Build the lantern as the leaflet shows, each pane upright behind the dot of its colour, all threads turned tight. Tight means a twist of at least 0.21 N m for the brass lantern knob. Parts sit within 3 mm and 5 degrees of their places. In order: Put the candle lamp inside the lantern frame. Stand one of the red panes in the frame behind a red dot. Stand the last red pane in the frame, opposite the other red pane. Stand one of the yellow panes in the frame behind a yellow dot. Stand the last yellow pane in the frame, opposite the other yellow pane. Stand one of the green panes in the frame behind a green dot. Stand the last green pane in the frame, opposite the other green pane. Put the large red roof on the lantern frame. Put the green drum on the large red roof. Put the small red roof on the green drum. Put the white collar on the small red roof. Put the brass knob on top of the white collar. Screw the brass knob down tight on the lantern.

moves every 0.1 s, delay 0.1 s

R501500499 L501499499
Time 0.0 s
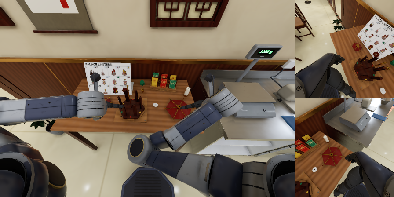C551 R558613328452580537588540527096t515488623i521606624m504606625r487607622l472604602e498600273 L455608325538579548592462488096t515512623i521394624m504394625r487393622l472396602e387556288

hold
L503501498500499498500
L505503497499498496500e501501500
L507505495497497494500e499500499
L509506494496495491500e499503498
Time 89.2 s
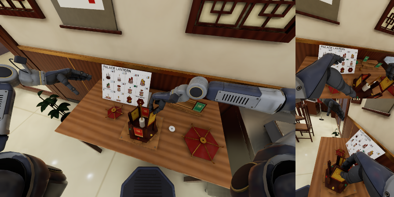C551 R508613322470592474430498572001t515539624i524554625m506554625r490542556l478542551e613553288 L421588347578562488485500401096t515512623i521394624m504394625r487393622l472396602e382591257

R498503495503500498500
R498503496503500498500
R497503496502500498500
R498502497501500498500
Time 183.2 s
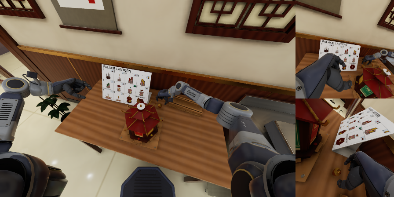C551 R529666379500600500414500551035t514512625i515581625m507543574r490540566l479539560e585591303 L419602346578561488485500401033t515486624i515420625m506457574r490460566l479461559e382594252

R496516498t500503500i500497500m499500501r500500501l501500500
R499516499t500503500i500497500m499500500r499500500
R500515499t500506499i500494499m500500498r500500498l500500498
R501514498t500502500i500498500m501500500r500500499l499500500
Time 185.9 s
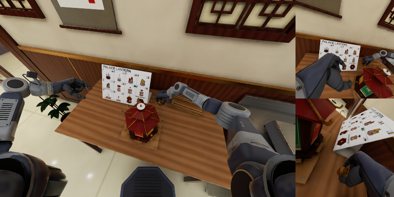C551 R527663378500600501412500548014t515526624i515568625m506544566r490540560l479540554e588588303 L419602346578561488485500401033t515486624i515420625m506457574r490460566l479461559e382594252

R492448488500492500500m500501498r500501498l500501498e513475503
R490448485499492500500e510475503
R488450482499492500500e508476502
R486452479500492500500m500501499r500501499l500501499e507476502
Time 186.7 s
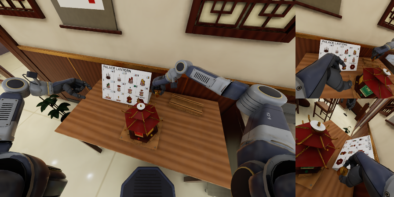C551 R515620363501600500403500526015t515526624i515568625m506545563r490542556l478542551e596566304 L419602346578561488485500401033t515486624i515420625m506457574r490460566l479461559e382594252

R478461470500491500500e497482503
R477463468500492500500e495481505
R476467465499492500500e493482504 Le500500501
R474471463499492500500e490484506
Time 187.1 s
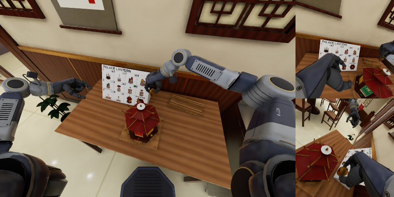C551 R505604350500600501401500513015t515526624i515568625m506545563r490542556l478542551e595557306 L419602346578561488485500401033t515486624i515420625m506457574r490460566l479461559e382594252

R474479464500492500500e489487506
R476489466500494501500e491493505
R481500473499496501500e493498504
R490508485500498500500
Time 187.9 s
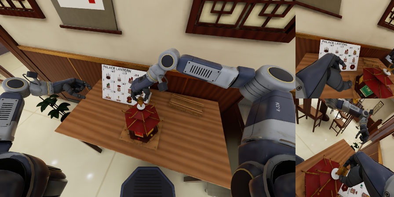C551 R492600332500600500400500501015t515526624i515568625m506545563r490542556l478542551e590554308 L419602346578561488485500401033t515486624i515420625m506457574r490460566l479461559e382593252

hold
hold
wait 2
R501500499
R501503498501500501500
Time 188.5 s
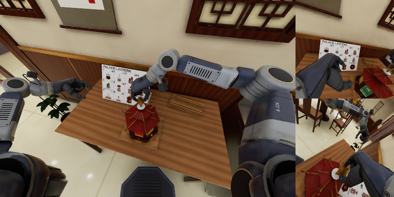C551 R492601332500600500400500501015t515526624i515568625m506545563r490542556l478542551e590555308 L419602346578561488485500401033t515486624i515420625m506457574r490460566l479461559e382593252

R501505498
R502505498
R501504499
R501504499
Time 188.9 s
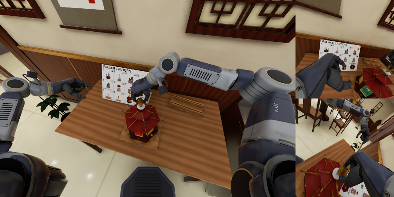C551 R492603332500600501400500501015t515526624i515568625m506545563r490542556l478542551e591556308 L419602346578561488485500401033t515486624i515420625m506457574r490460566l479461559e382594253

R501504499
R501504498
R501503498
hold
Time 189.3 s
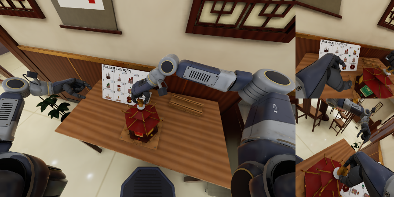C551 R492605332499600501400499502015t515526624i515568625m506545563r490542556l478542551e591557308 L419602346578561488485500401033t515486624i515420625m506457574r490460566l479461559e382594253

R501499499
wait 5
Rt501506499i501494499m500500501r500500501l500500501
Rt500496500i500504500m500500502r500499502l500499502
Rt498495500i502505500m500500503r500499502
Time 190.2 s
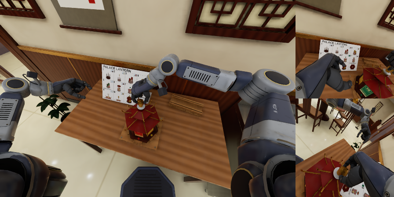C551 R492605332500600501400500501017t515525624i515569625m506545564r490542557l478541552e591557308 L419602346578561488485500401033t515486624i515420625m506457574r490460566l479461559e382593253

Rt492498500i508502500m500500503r500500502l501499502
Rt486503500i514497500r500500502
Rt484508500i515493500m500500502r500500502l501500502
Rt489509500i510492500
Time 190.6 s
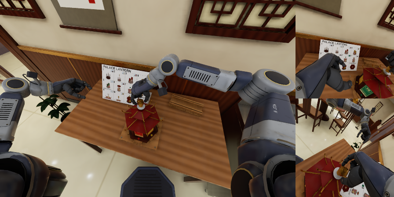C551 R492605332500600501400500501016t501526625i529568625m506545567r490541560l478540554e591557308 L419602346578561488485500401033t515486624i515420625m506457574r490460566l479461559e382593253

Rt498510500i501491499r500500501
Rt507512500i495489498m500500501
Rt510513499i492488497r500500501
Rt511508500i494491498l500500501
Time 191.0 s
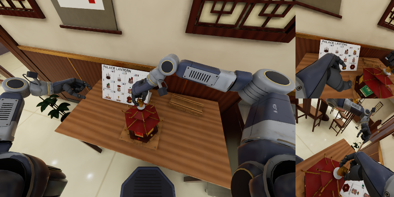C551 R492605332500600501400500501004t498534625i531561625m506545569r490542561l478540555e591557308 L419602346578561488485500401033t515486624i515420625m506457574r490460566l479461559e382593253

Rt511507499i494491497m500500501
Rt512507499i494491497
Rt512507498i493491496
Rt513508498i493492496
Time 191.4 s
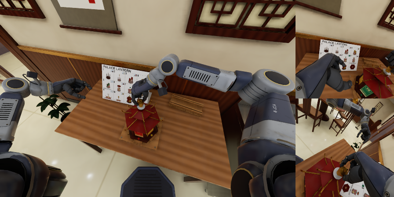C551 R492605332499600501400499501009t502530625i527563626m506545569r490542561l478540556e591557308 L419602346578561488485500401033t515486624i515420625m506457574r490460566l479461559e382594252

Rt513510497i493491496
Rt512511496i493490496
Rt511512496i494489496
Rt510513497i496488497
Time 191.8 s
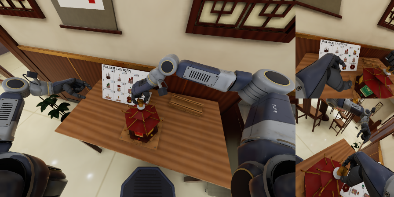C551 R492605332499600501400499501015t511526625i517567625m506545569r490542561l478540556e591557308 L419602346578561488485500401033t515486624i515420625m506457574r490460566l479461559e382593252

Rt504499500i498501500
Rt502496500i500505500r500499501
Rt500496500
Rt495498500i505503500
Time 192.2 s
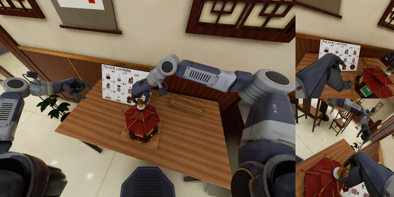C551 R492605332499600501400499501020t515523625i515571625m506545569r490541562l478540556e591557308 L419602346578561488485500401033t515486624i515420625m506457574r490460566l479461559e382593252

Rt488502500i511498500
Rt484506500i515494500
Rt486509499i513492500
Rt495509499i506492499
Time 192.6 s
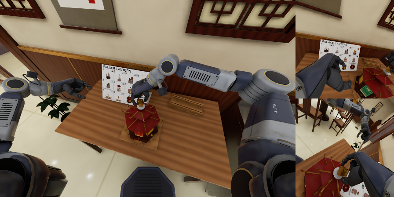C551 R492605332500600501400500501014t498527625i531567625m506545569r490541562l478540556e591557308 L419602346578561488485500401033t515486624i515420625m506457574r490460566l479461559e382594252

Rt504511499i498490498
Rt510512499i493487497
Rt511508500i493490498
Rt509505500i494492498
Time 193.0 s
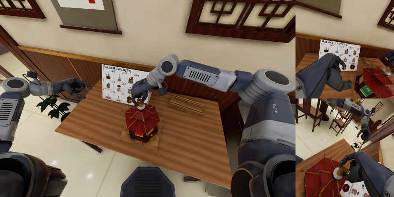C551 R492605332500600501400500501002t500535624i531560625m506545569r490541562l478540556e591557308 L419602346578561488485500401033t515486624i515420625m506457574r490460566l479461559e382593253

Rt510505500i494492497
Rt511507499i494492497
Rt511507498i493492496
Rt512508497i492492496
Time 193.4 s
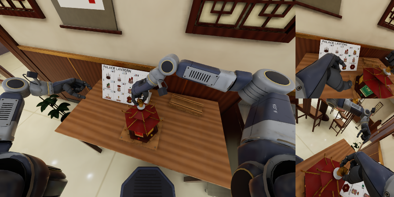C551 R492605332500600501400500501008t504531625i527564625m506545569r490541562l478540556e591557308 L419602346578561488485500401033t515486624i515420625m506457574r490460566l479461559e382593253

Rt512509497i492491496
Rt511510497i493490497
Rt509512497
Rt503499500i496501500
